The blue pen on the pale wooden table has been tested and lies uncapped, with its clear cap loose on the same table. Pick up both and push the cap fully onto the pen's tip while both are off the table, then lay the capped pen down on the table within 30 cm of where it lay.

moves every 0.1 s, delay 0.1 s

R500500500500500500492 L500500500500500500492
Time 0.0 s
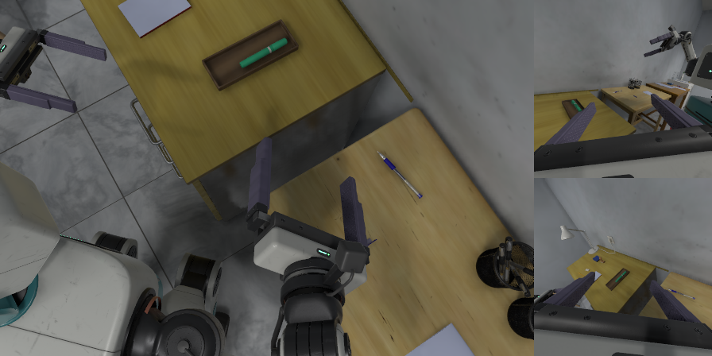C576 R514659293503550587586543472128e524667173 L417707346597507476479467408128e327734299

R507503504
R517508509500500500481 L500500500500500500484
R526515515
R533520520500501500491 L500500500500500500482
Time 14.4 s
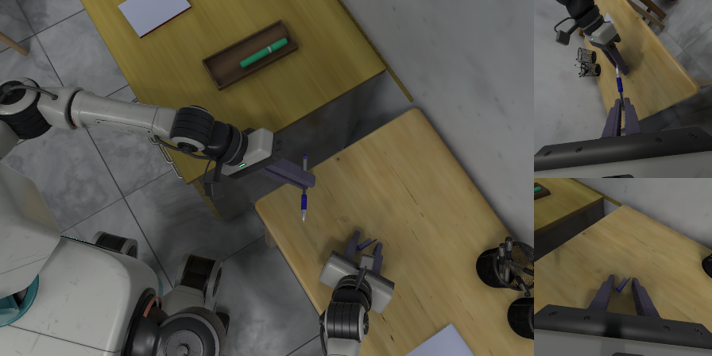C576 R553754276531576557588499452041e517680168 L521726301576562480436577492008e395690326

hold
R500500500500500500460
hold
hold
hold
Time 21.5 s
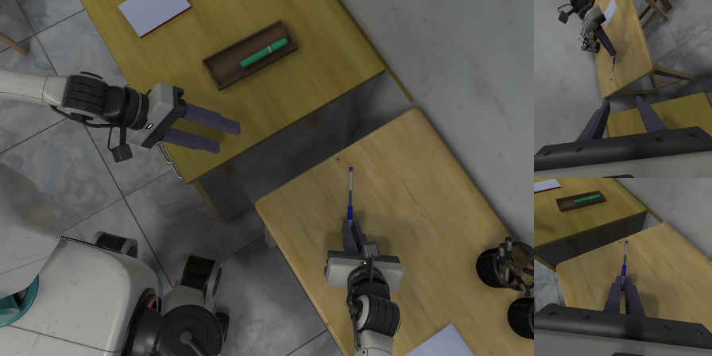C576 R544748283503577564600503491010e525664174 L481717321578562495439574472060e354687337

R501514499e505502505
R500509499e503502503
R500503500
hold
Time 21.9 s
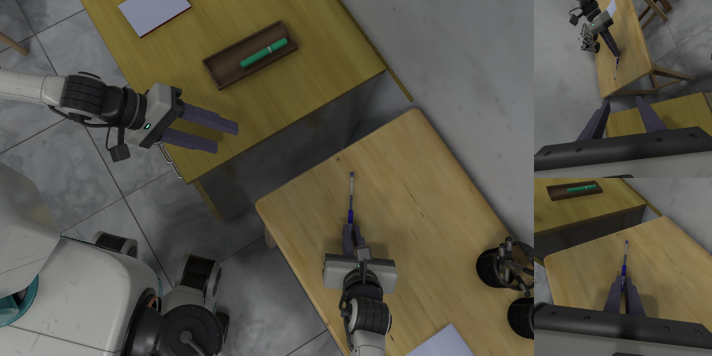C576 R545753282506577564600501491010e526665175 L481717321578562494439574472060e354687337

hold
R500500500500500500524
hold
hold
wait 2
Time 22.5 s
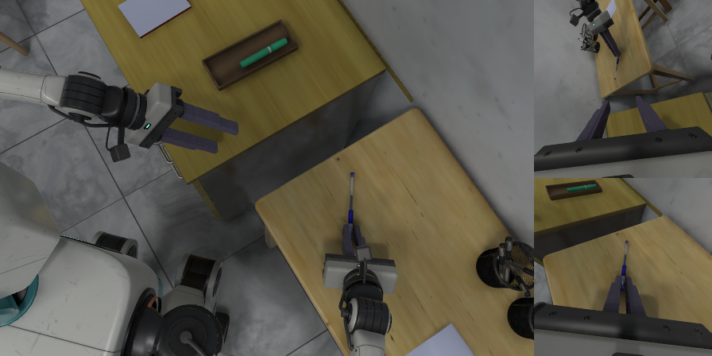C576 R545753282506577564600501491033e526665175 L481717321578562494439574472060e355687337

hold
R499494498
R499482494
R499471491500500499505
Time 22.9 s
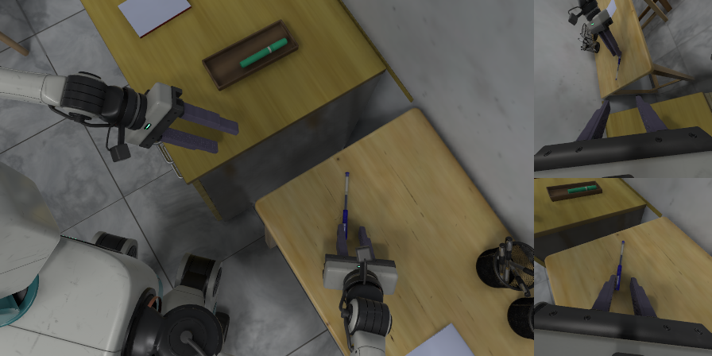C576 R545750281506577564600501491034e524663173 L481717321578562494439574472060e355687337

R499463488e475493483
R500458487500500500515e472497481
R501457487e473499483
R502460488500500500508e478500488
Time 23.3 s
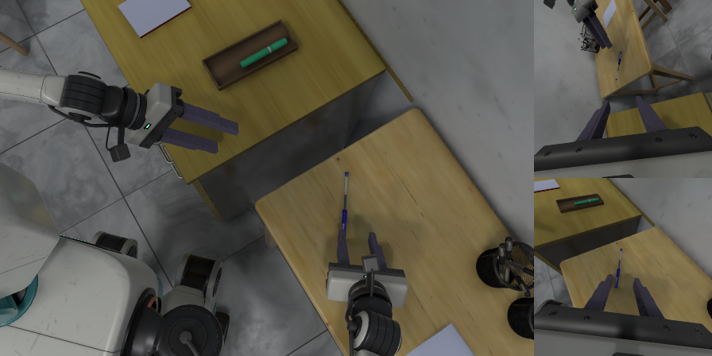C576 R545730275507577564600500490056e512661165 L481717321578562494439574472060e355687337

R501465490
R499472492500499501503
R497479495
R497487497
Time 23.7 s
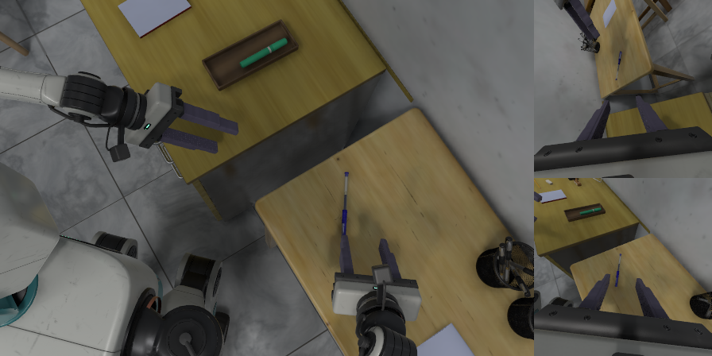C576 R545719271506577564600500491060e506660162 L481717321578562494439574472060e355687337

R498495499
hold
hold
hold
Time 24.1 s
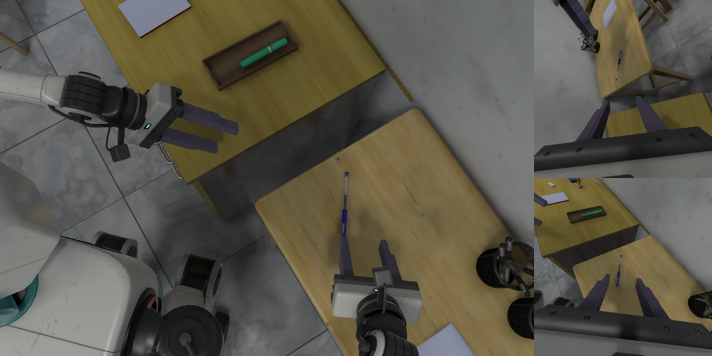C576 R544717271505577564600500491060e505660162 L481717321578562494439574472060e355687337

hold
R500500500
hold
hold
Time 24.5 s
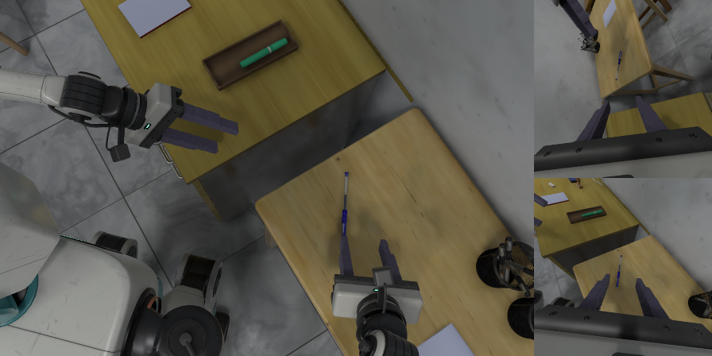C576 R544717271505577564600500491060e505660162 L481717321578562494439574472060e355687337

hold
hold
hold
hold
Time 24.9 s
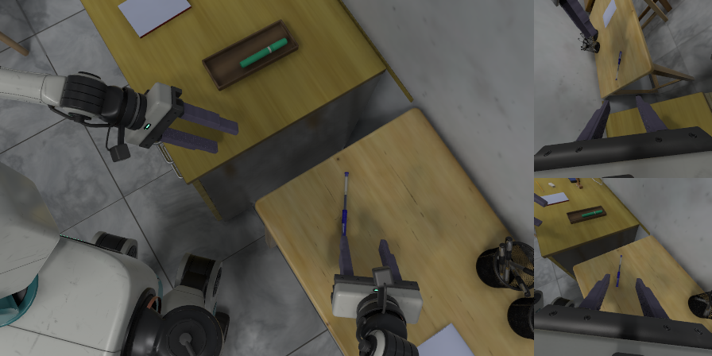C576 R544717271505577564600500491060e505660162 L481717321578562494439574472060e355687337

done
